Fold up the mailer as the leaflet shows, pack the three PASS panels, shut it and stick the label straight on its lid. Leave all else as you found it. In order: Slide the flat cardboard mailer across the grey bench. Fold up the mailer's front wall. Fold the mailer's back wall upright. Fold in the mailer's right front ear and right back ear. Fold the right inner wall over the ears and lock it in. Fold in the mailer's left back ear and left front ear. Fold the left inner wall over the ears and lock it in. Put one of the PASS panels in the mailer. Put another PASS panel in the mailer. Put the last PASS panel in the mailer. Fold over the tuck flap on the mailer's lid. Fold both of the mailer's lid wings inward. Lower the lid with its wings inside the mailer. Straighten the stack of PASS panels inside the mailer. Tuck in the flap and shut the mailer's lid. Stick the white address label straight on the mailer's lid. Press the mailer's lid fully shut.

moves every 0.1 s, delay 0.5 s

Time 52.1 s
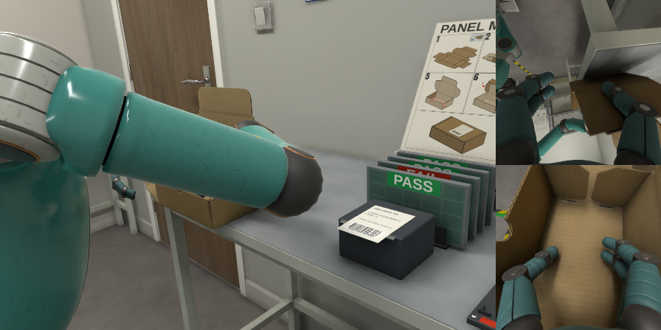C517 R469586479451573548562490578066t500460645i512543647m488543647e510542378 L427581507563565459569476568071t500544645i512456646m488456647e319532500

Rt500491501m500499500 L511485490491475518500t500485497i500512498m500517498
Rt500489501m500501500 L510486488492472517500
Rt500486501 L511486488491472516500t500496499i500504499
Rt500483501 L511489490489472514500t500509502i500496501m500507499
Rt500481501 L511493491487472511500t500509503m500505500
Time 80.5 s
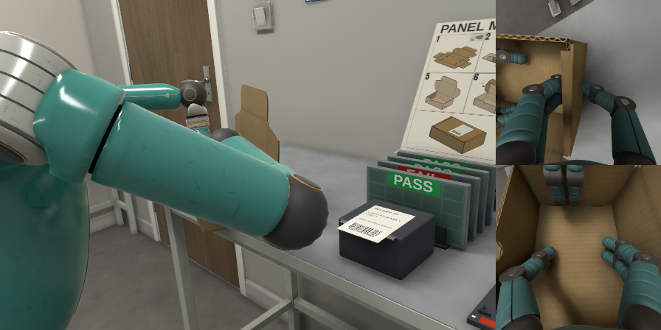C517 R479586477487572568595490529070t500456645i512543646m488543647e510548366 L467583502504599487472513595004t500512643i512491644m488491644e391522514

hold
R501519498t500494501
R501516498m500506502
R502497498497497500500e506489503
R503476498497494499500
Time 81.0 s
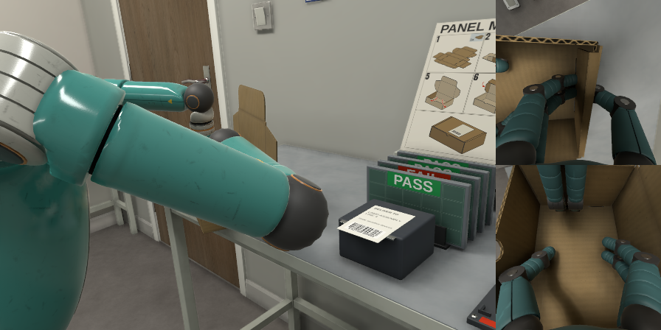C517 R479586477487572568595490529070t500456645i512543646m488543646e510548366 L467583501496599514472485595003t500513644i512492643m488492643e398521512

R503455501500492498500t500498500i500499500m500502500 Lt500474485m500513494
R503450497500493498500t500511499i500492500m500490499 L500504501501499500500
R505458487500495499500t500504499i500497500m500502498 L501504499501494500500
R510467476500496499500t500510499i500490500m500495499 L503504496500489500500
R515477465t500511500i500488500m500490499e514480466 L505503494500484501500
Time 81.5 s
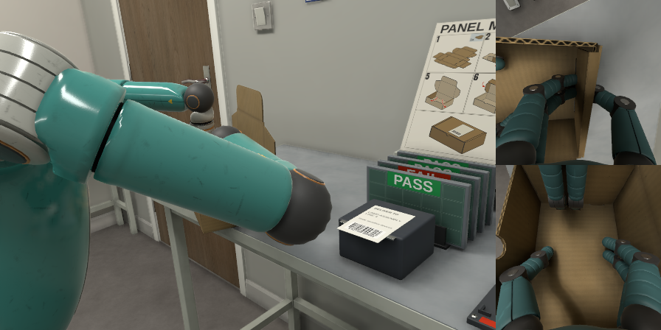C517 R479585476486574566595490531077t500452646i512543646m488547648e511546367 L467583501496599514472486595003t500513644i512492643m488492643e398521512

R518482458t500512500i500488500 L506503493501480501500
R519484454t500512500i500488500m500488500 L507502492501479500500
R518485454t500512500i500489500m500488500 L506502493501480500500
R519486456t500512500i500495500m500488500 L503502496501487500500
R522488458499500500500t500505500i500495500m500488500 L501502499
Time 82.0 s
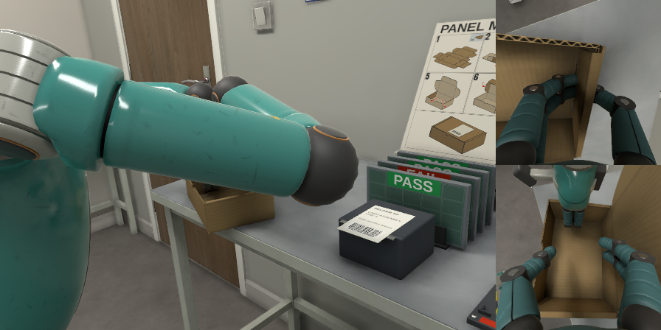C517 R483561469482574565591487540064t500459645i512536647m488544647e519533364 L468583500495599513462486591003t500512644i512493643m488492643e399521512

R526490461496499498500t500505500m500495500 L500502501500499501500
R530493465494498495500t500502500m500495500
R537497470491498492500t500508497i500494498m500495498
R541500473488497490500t500517493i500487495m500487495
R543501476486497489500t500499500i500501500m500499500
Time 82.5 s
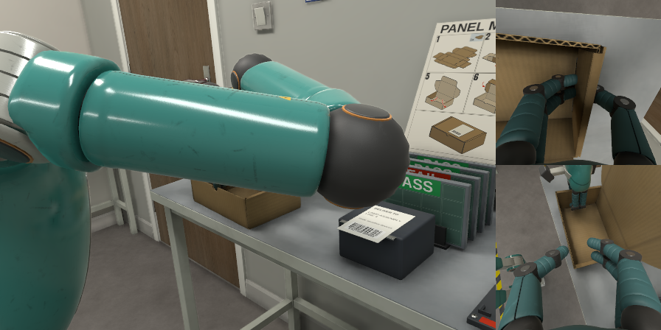C517 R494552445482574565591487540028t500478646i512521647m488525647e523522338 L471583497492599512436485576003t500512644i512492643m488491643e404523509

R545503477486497489500i500504502m500502502
R545503477487497488500
R545503477487497488500t500496502i500503501e501487502
R545503477486497488500
R546503477486497488500
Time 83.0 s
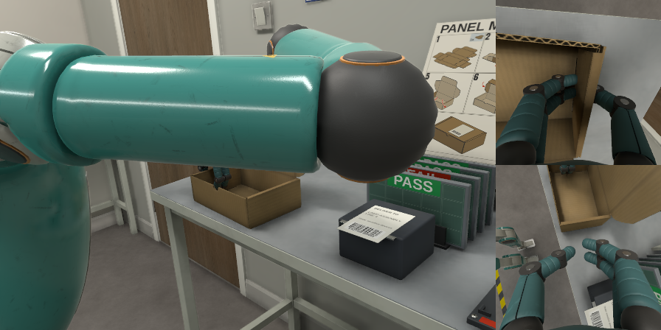C517 R516549426492586550586481547005t500490642i512511644m488513644e521508322 L471583497491599512436485575003t500512644i512492643m488491643e404523509

R545504477487497488500
R542504479488497489500
R526502487492498493500 Lt500474484i500515493m500514495
R509501496
hold
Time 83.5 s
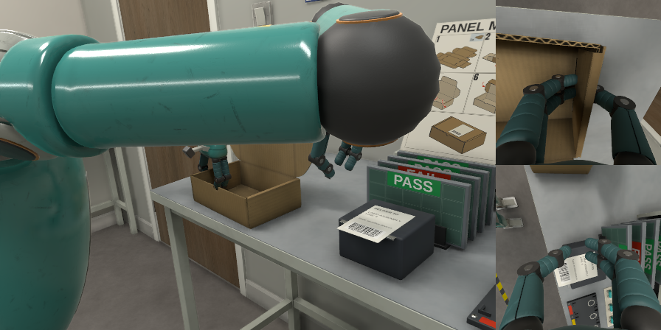C517 R538550414508595530579476556020t500481646i512518647m488518647e522503323 L471583497491599512436485575003t500512644i512492643m488491643e404523509

hold
hold
B501500500
B510499501
L500502500 B525497502
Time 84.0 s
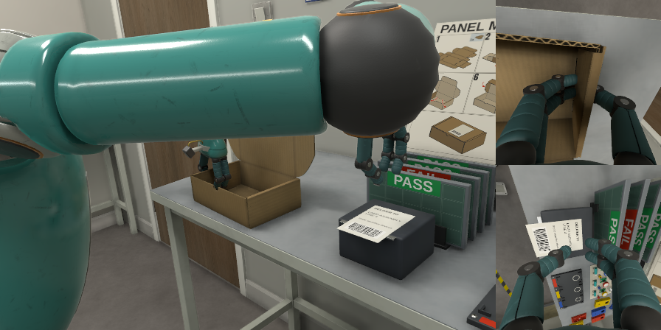C517 R553551406519597517574474562020t500481646i512518647m488518647e522502325 L471583497491599512436485575003t500512644i512492643m488491643e404523509

B539496503
B545495503
B543495503
B532497502
B515499501
hold
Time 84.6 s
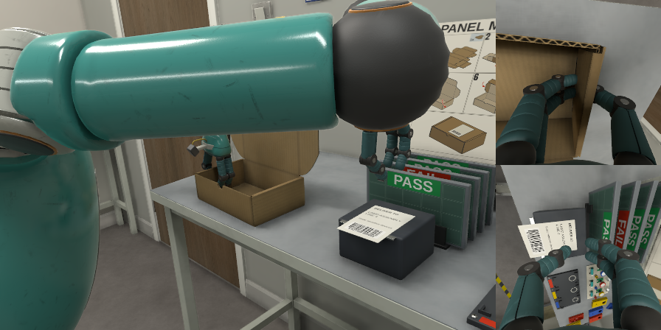C517 R557550410520596517574474562020t500481646i512518647m488518647e526502328 L475583500491599512436485575003t500512644i512492643m488491644e407523511

hold
hold
hold
hold
hold
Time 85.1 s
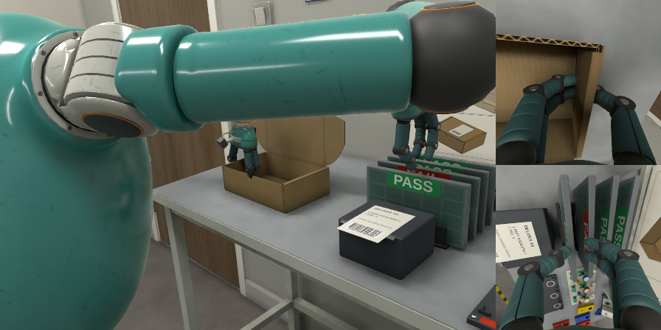C517 R572552422519597517573475563020t500481646i512518647m488518647e542502340 L489583511491599512435485575003t500512644i512492643m488491643e422523522

hold
L500500500t500473483m500513495
hold
hold
hold
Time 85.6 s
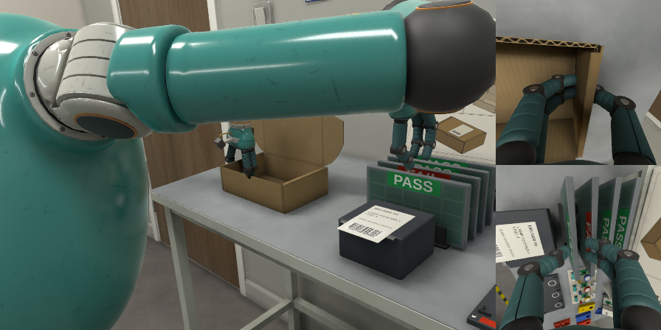C517 R571551421519597517573474563020t500481646i512518647m488518647e542502339 L489583511491599512435485575003t500512644i512492643m488492643e421523522

R500509500 Lt500481490i500510496m500509497
R501518501 Lt500495498i500503499m500502499
R501522501 Lt500501500i500499500m500499500
R501520501t500505500i500496500m500496500 Lt500502500i500498500m500498500
R501516501t500506500i500495500m500495500 Lt500503499i500497500m500497500
R500512501t500506500m500495500 Lt500505500i500494501m500493501
R500506500t500506500i500495500m500495500 Lt500515500i500482502m500482502
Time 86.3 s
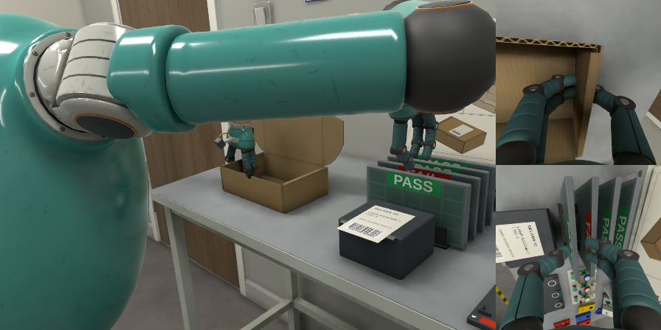C517 R571552421519597517573474563020t500481646i512518647m488518647e542502339 L489583511491599512435485575004t500512644i512492643m488491644e421523522

Rt500501500i500495500m500495500 Lt500518501i500479503m500480502
Rt500501499i500499499m500499499 Lt500514501i500483502m500484502
Rt500511495i500493496m500492496 Li500490501m500491501
Rt500521490i500487494m500486494
Rt500525486i500482492m500481491 Lm500498500
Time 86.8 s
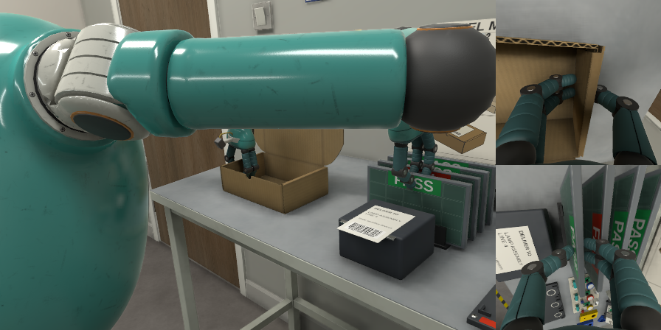C517 R572562422519597517573474563010t500486646i512514647m488513647e542507340 L489583511491599512435485575015t500518644i512487644m488486644e422523522

L499500499t500501500
Rt500523487i500482492 Lm500499500
L499500499
hold
hold
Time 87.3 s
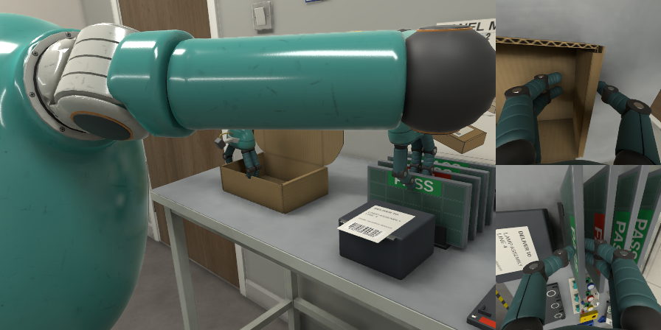C517 R572562422519597517573474563007t500488645i512512646m488512646e542507340 L489583511491599512435485575050t500534645i512467646m488468646e422523522

hold
R500483501 L499482502496501497500
R500465501 L498465503493501495500
R499451501 L497456504492501494500
R497453504500500499500 L495462505492502495500
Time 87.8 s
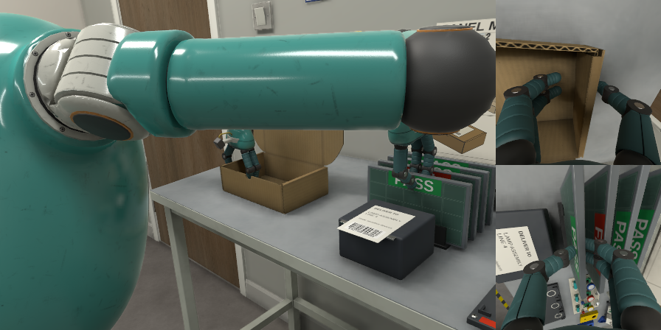C517 R572562422519597517573475563006t500489645i512512646m488512646e542507340 L488583510491599512435485575051t500535645i512467646m488467646e421523522

R488465515501501498500 L490477513495501497500
R477481527503501496500 L485495519
R469493535504501495500e505501522 L488507515
R466498539504502495500e506504529 L495511506
R465500541504501496500e505506536 L499513501
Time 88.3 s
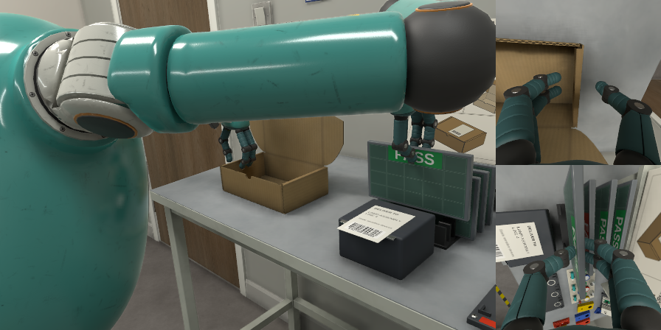C517 R571545423520597517573474563005t500489645i512512646m488512646e542500341 L487567512499600502436498577051t500535645i512467646m488467646e415516526

R464501541503500497500 L500514499500500500500
R464499542502500498500 L499514500i500498501m500498501
R464501542502500498500 L499511501m500497502
R465499542502500498500 L498496502i500496502
R466499541502500498500 L498482502502502502500m500496502
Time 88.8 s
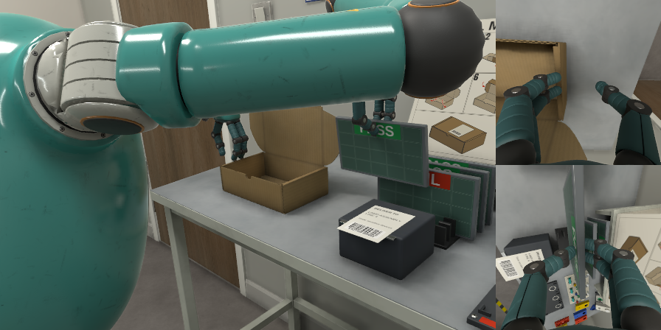C517 R555540441528593523572464559005t500489645i512512646m488512646e545502355 L483568517500600500436501577050t500535645i512468646m488468646e409516528

R465498541502500498500 L499479503504514501500
R463498540502500497500 L496485506507526501500i500501500m500501500
R464500540502500497500e483497547 L494492508507532501500i500501500m500501500
R464502541503500498500e481497545 L494493509507533501500
R465506541503500498500e478500543 L494494509507533501500
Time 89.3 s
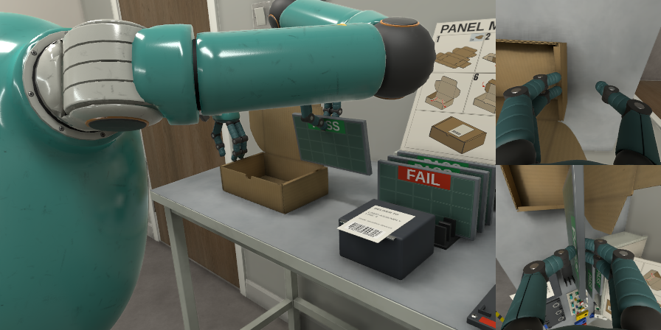C517 R537540461531592526571460558005t500489645i512512646m488512646e544504375 L482567517500600499437501577052t500535645i512466646m488466647e408516528

R468509538503499497500 L494494508507533501500
R481506523 L494493509507533501500
R493502507 L494494509507534501500
L495494508507534501500
L494494508507533501500
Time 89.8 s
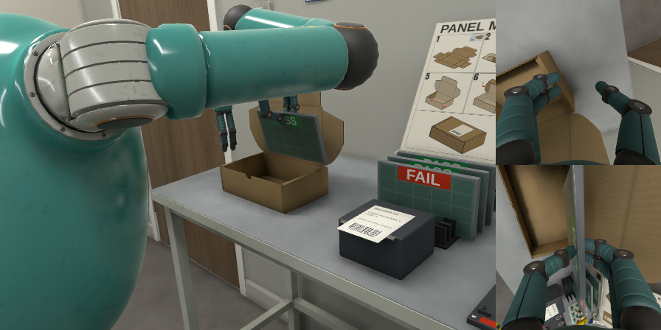C517 R516541486536589529569454556005t500489645i512512646m488512646e533505406 L480560521501599512488488599052t500535645i512466647m488466647e406510530

L494494508507533501500
L494494509507533501500
L493494509507533501500
L493494509506533501500
R500500500 L494494509506533501500
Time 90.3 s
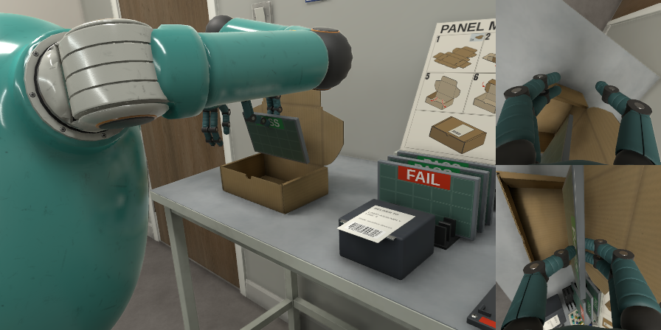C517 R511543491537587531567451556005t500489645i512512646m488512646e529505412 L477556526510597522548476584052t500535645i512466647m488466647e399506532

L495494509506531501500e480489500
L496496506504519501500
R500499500 L498498502502507500500
hold
hold
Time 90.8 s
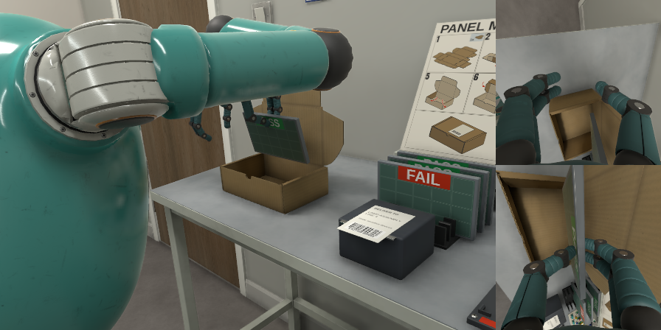C517 R511543491537587531567451556005t500489645i512512646m488512646e529505411 L473553531522594525588470537052t500535645i512466647m488466647e388502533

hold
Rt500522488i500481491m500481491 L500500500
R499499499
R499498499
hold
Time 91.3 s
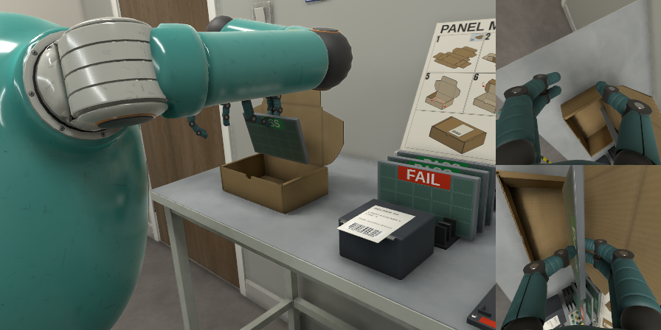C517 R511543492537587531567451556005t500489645i512512646m488512646e529505411 L472552533525594524593470520052t500535645i512466647m488466647e384500533

hold
hold
R502520501503500497500
R503541503507500494500
R502552502510500490500
R501547502511500487500
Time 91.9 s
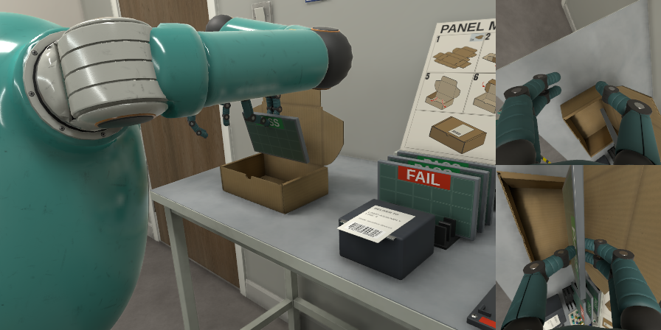C517 R511543491537587531567451556005t500489645i512512646m488512646e529505411 L473552533525594524593470520052t500535645i512466647m488466647e384500533

R499533500508500490500e498520497
R498517500505500494500e499509499
R499506500
R500503499500500501500t500517492i500486494m500485494
R500502499494500507500t500506497i500495498m500495498
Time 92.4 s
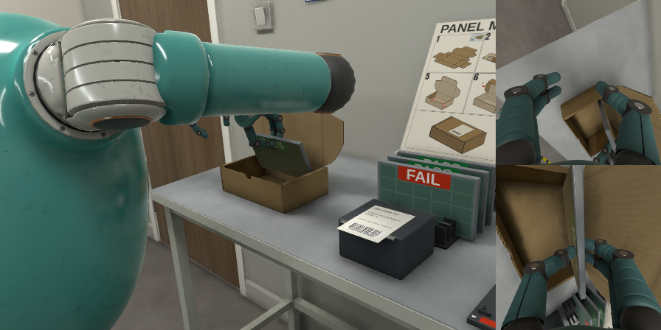C517 R512562493549577542560436549005t500489645i512512646m488512646e529518409 L473552533525594524593470520052t500535645i512466647m488466647e384500533

R501502500489500512500t500499500i500501500m500501500
R500503501487500515500t500498499i500503500m500503500
R500505500486500516500t500501499i500501500m500501500
R500509500487500515500t500500499i500502500m500502500
R499514500488500514500t500496500i500505500m500505500
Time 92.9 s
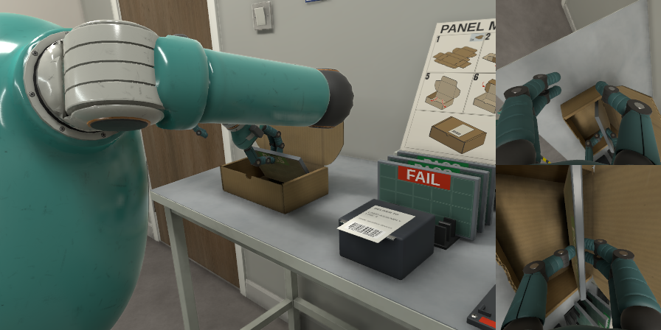C517 R512567492551574544557432546006t500489645i512511646m488511646e528520408 L472552533525594524593469520052t500535645i512466647m488466647e384500533

R498517499490500512500t500485500i500516501m500516501
R499516499492500510500t500492500i500509501m500509501
R499516499494500509500t500486500i500512501m500512501
R499516499495500507500i500505500m500505500
R500516500495499506500t500483499i500512500m500511500
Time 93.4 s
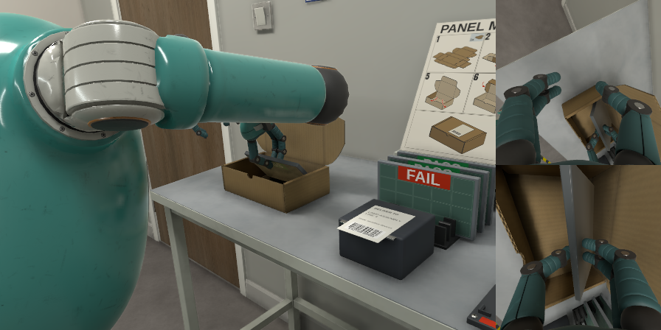C517 R511571492526594521573466560013t500484645i512514645m488514646e526520411 L472552533525594524593470520052t500535645i512466647m488466647e384500533

R501514501496500504500t500490499i500505500m500505500e496502504
R501513501497500503500t500486498i500513500m500513500
R499511499498500502500t500481498i500521500m500521500
R497508497t500479497i500525499m500526499
R497504497500500500500t500485498i500516499
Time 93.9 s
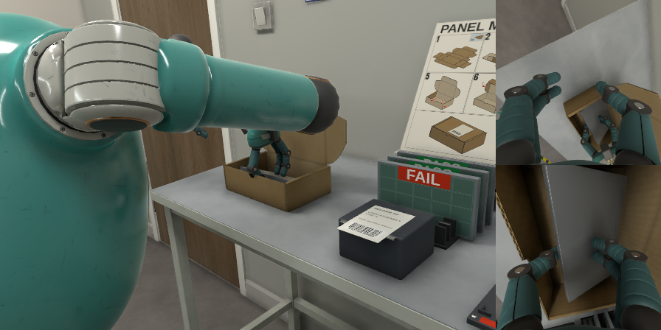C517 R510580491511599510576485563050t500463646i512530646m488530646e523523414 L472552533525594524593469520052t500535645i512466647m488466647e384500533

R497500498i500503500m500504500
Rt500498500i500496500m500496500
Rt500501501m500495501
Rt500512503i500497501
R500497499t500522503i500493501m500492501
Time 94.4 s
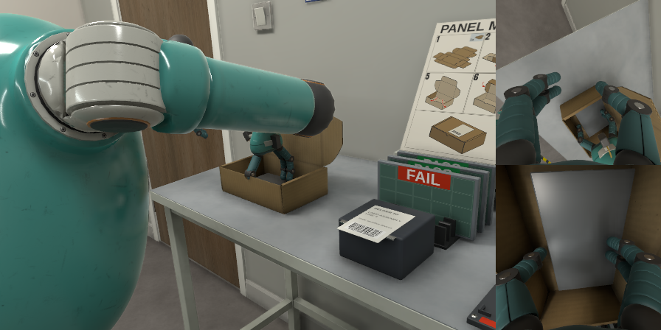C517 R510584491508599506577490563100t500438643i512555646m488556646e522524414 L473552533525594524593470520052t500535645i512466647m488466647e384500533

R499486499t500529500i500486500m500486500
R499472499t500527498i500485500m500485500
R500459498t500517498
R502453496t500512498i500490499m500490499
R511460485t500501502i500495500m500495500
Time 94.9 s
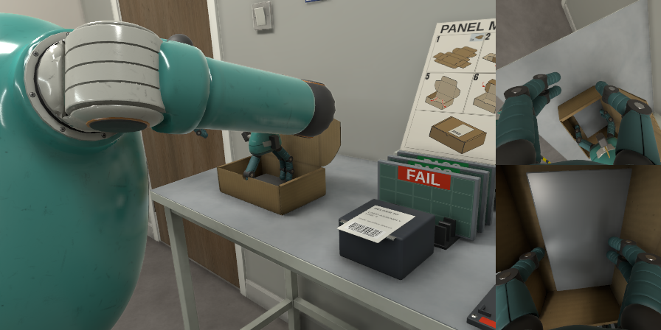C517 R509584490508599506577490563092t500443645i512551647m488551647e522524414 L473552533525594524593470520052t500535645i512466647m488466647e384500533

R520472472t500507502i500488500m500488500e521486475
R527480462t500502502i500488500m500488500e525490464
R529484459t500504500i500488500m500488500e524493460
R531487459t500505499i500497499m500497499e522495459
R533487461t500516495i500491497m500491497e519493459
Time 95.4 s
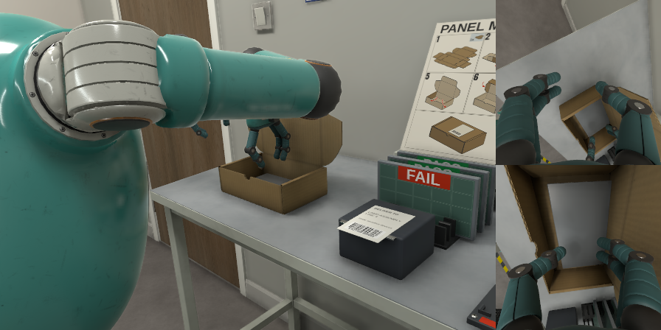C517 R511564487508599507577489563042t500474644i512533646m488533646e527515412 L472552533526594524593469520052t500535645i512466647m488466647e384500533

R537489466t500502499i500498499m500498499
R541492472499499501500t500508497i500491498m500491498
R546496477t500494503i500501502m500501502
R549498481499500501500t500503500i500499500m500499500
R551498483499500501500t500495503i500503502m500503502
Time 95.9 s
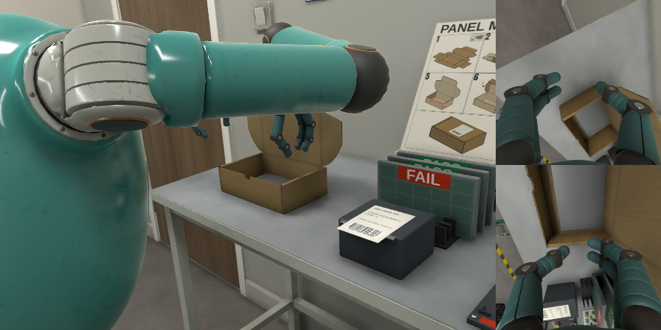C517 R527555466508599507577489563021t500482644i512520646m488520646e540511391 L472552533525594524593470520052t500535645i512466647m488466647e384500533

R551498483499499501500t500497501
R551499483499499501500t500496501
R551499483499500501500
R551498483499500501500
R551498483499499500500
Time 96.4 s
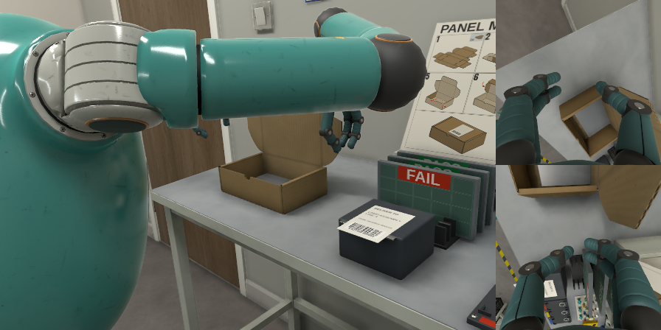C517 R549552455506600506576492564015t500485644i512517646m488516646e543509379 L473552533525594524593469520052t500535645i512466647m488466647e384500533

R551498483498499500500
R548499485
R529499491
R510500497
hold
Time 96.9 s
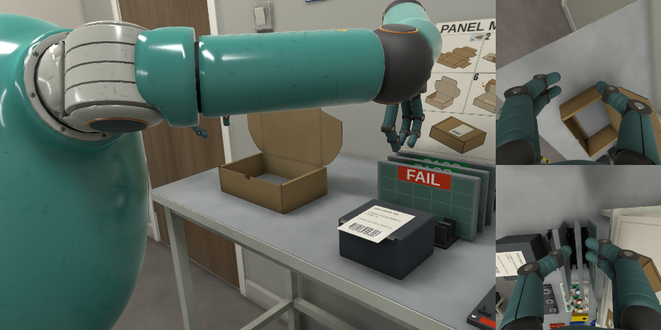C517 R577551446503600504576495565020t500481645i512518647m488518647e544506376 L472552533525594524593470520052t500535645i512466647m488466647e384500533

R500500500500500500500
hold
hold
hold
R499509500
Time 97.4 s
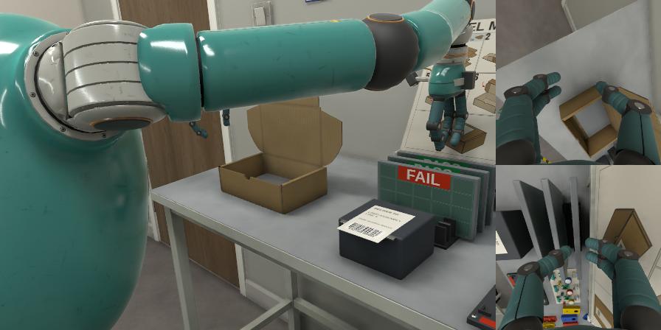C517 R593551440503600502576496565020t500481645i512518647m488518647e543503384 L472552533525594524593470520052t500535645i512466647m488466647e384500533

R499518500
R499522499500501500500
R499520500t500504500i500495500m500495500e500507496
R498516499t500505500i500494500m500494500
R498511498i500494500m500494500
R499506499t500505500i500494500m500494500
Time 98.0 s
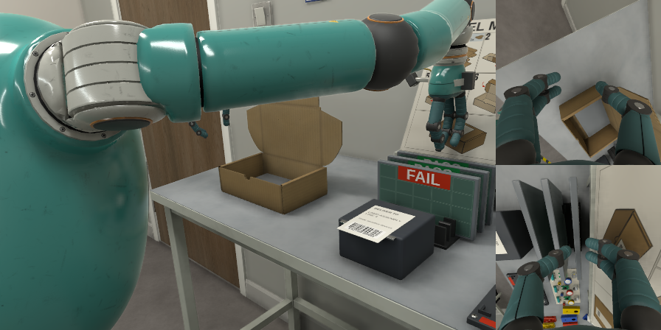C517 R593553440503600502575497565020t500481645i512518647m488518647e543505383 L472552533525594524593469520052t500535645i512466647m488466647e384500533

Rt500504501i500494500m500494500
Rt500503499i500496499m500496499
Rt500513494i500490495m500490495
R500499499t500522487i500484491m500483491
R500484499t500524486i500482490m500481490
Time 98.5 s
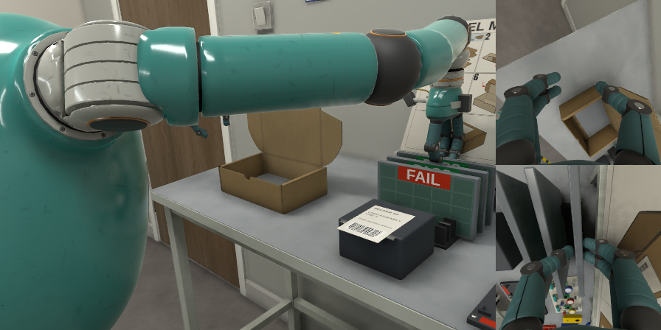C517 R592561440503600502576496565010t500486645i512513647m488513647e543508381 L472552533525594524593470520052t500535645i512466647m488466647e384500533

R500465500t500524487i500481491m500481491
R500450501
R500447500
R500445500
R499447500
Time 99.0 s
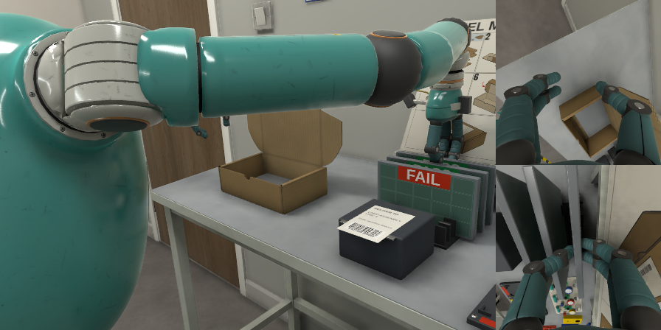C517 R592561440502600502576497565005t500488645i512511646m488511646e543508381 L473552533525594524593470520052t500535645i512466647m488466647e384500533

R491455499
R482467498500500499500
R471483496501500498500e506498471
R462496495501501498500e507504463
R455503495502501498500e505502461
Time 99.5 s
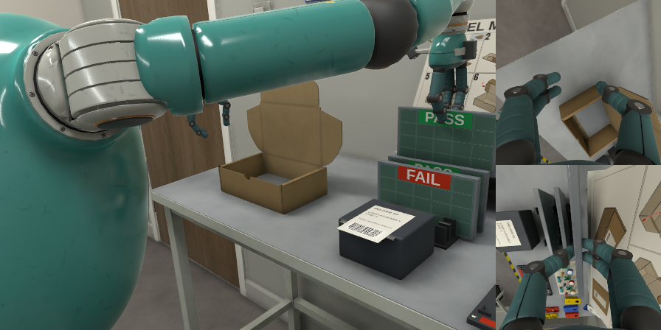C517 R592534440502600503576496565005t500489645i512511646m488511646e542496384 L473552533525594524593470520052t500535645i512466647m488466647e384500533

R449506495502501499500e503501465
R448505501502501499500
R452509511502501499500
R457509523502500498500
R461511532502500498500
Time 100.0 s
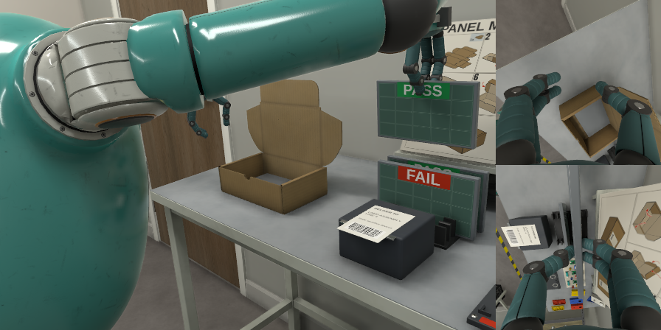C517 R576524438506600505576492564005t500489645i512511646m488511646e544491371 L473552533525594524593470520052t500535645i512466647m488466647e384500533

R463512537502500498500
R464512538502500498500
R464511539502500498500
R464511539503500498500e492503536
R465511538503500498500e490502536
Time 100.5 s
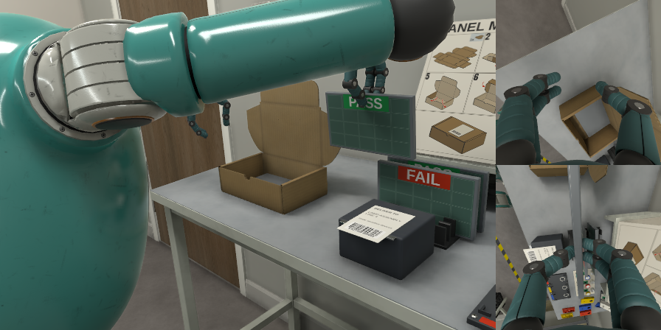C517 R551528446511599508577486563005t500489645i512511646m488511646e545493370 L473552533525594524593470520052t500535645i512466647m488466647e384500533

R465511538502500498500
R464512538502500497500
R465512538503500497500
R465511539503500497500
R466512539503500497500
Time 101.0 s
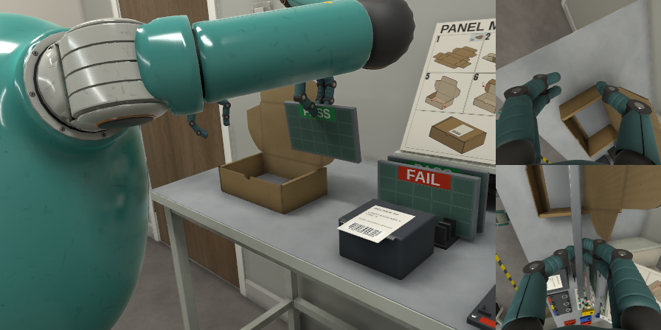C517 R534534465515598512576481562005t500489645i512511646m488511646e542496386 L473552533525594524593470520052t500535645i512466647m488466647e384500533

R474509531
R488504515
R498500503501500499500
hold
hold
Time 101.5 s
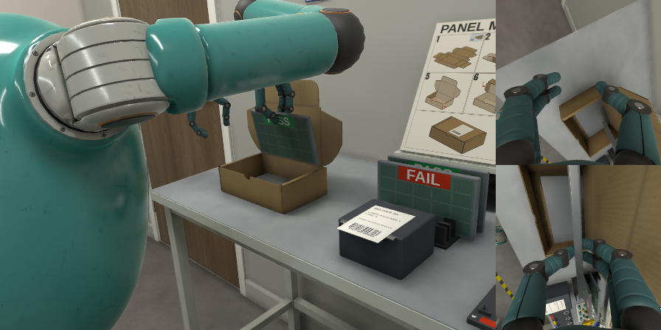C517 R514541486520597516575475561005t500489645i512511646m488511646e532499407 L473552533525594524593470520052t500535645i512466647m488466647e384500533

hold
R504517502504501495500e503506496
R507535503509502490500e505516493
R506544502511502486500e505523493
R502539502512501486500e502522495
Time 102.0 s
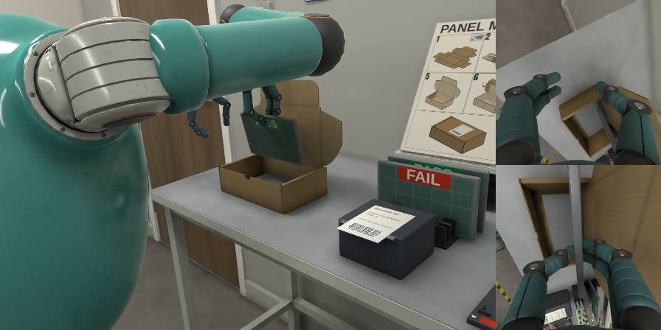C517 R509543491522596517574472561005t500489645i512511646m488511647e527500414 L473552533525594524593470520052t500535645i512466647m488466647e384500533

R499529500509500490500
R498515500505500494500
R499507499
R500503500t500518491i500485494m500485493
R501504500498500503500t500506497i500495498m500495498
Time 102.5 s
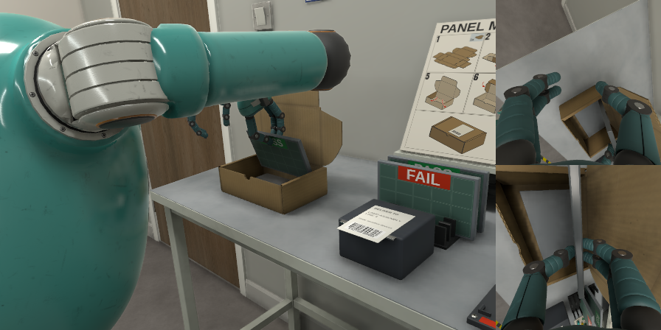C517 R512557493537589528570454554005t500489645i512511646m488511647e528506412 L473552533525594524593470520052t500535645i512466647m488466647e384500533

R500506500495500506500t500499500i500501500m500501500
R500508499494500507500t500498500i500502500m500502500
R501509499493500508500t500500499i500501500m500501500
R500510500492500510500t500500499i500502500m500502500
R499514500490500513500t500497500i500505500m500505500
